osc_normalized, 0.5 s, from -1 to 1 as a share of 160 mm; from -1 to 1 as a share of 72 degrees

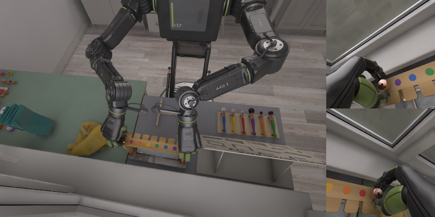R 635 -192 216, 1 0 -100, 95 -32 1, 19, tips 15 29 124, 25 63 125, 6 63 125, -10 41 57, -21 40 53. L 630 57 215, 0 -1 -100, -97 -23 0, 33, tips 15 -23 124, 24 -71 125, 6 -71 126, -10 -40 66, -21 -39 59. Base. Camera 819 71 871, -46 -17 -87, -20 98 -8

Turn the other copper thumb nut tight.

[0.002, -0.009, -0.002, 0.006, -0.002, -0.589, 0.91, 0.000, 0.000, 0.000, 0.000, 0.000, 0.000, 0.000, 0.000, 0.000, 0.000, 0.012, -0.009, -0.002, 0.005, -0.009, 0.000, -0.003, 0.002, 0.003, 0.001, 0.452, 0.31, 0.000, 0.000, 0.000, 0.000, 0.000, 0.000, 0.000, 0.000, 0.000, 0.000, 0.000, 0.000, 0.000, 0.000, 0.007, 0.000, 0.000, 0.000]
